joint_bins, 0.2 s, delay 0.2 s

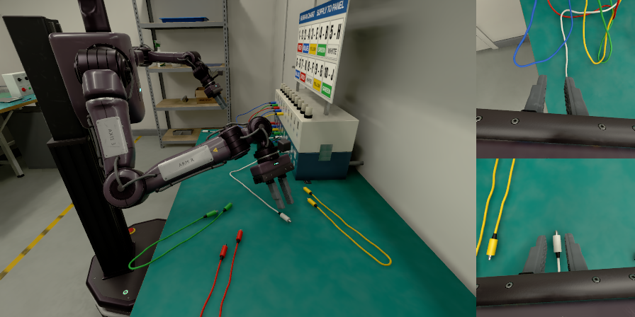R joints -1 33 6 108 2 -98 69, 467 -488 57, 16 -55 -82, -96 -28 0, 24. L joints 88 78 -91 116 -53 -1 89, 519 255 139, 45 -35 -82, -62 -79 0, 23. Torso joints 637. Base. Camera 189 -916 449, 29 84 -46, 94 -34 -2

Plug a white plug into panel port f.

126 129 124 123 130 135 131 56 128 128 128 128 128 128 128 54 128 128 128 128
